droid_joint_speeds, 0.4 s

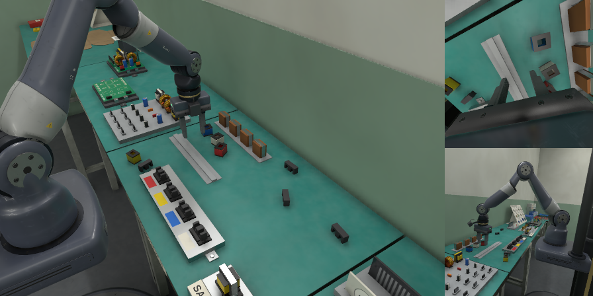R joints -24 49 82 0 49 -60, 508 202 58, 0 0 -100, 100 -10 0, 48. Torso joints 508. Base. Camera 170 -627 618, 38 72 -58, 87 -49 -5

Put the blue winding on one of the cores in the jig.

[-0.05, 0.37, -0.73, 0.00, 0.38, 0.10, 0.56, 0.000, 0.000, 0.000, 0.000]
